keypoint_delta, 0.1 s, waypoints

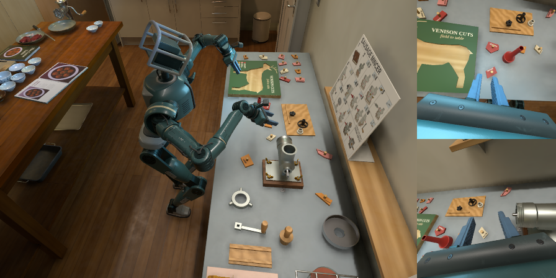R 274 894 963, 80 56 21, 20 8 -98, 52. L 136 888 1396, 48 87 -12, -25 0 -97, 21. Base. Camera 1118, -4 73 69, 100 5 0

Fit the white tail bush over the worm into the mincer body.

R563550533499498504501498504 L501499501497501500497502499 B500500500
